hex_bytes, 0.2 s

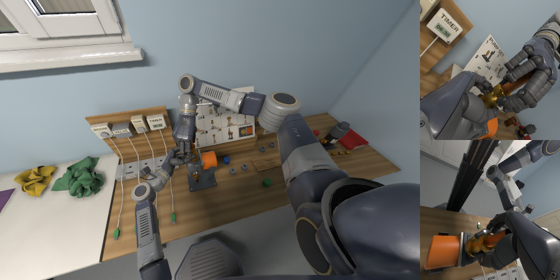R -80 453 357, 0 100 0, -24 0 -97, 55, tips 15 11 124, 24 82 125, 6 82 125, -10 40 66, -22 39 59. L -78 492 358, 94 0 33, 33 1 -94, 29, tips 15 -27 124, 24 -70 125, 6 -71 125, -10 -43 56, -22 -42 51. Base. Head -14 49. Camera 786, 0 75 66, 100 0 0

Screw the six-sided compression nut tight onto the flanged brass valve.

8008008008008008006CB800800800800800800800800800800800800800800800800800800800800800DB2800800800800800800800800800800800800800800800800800800800800
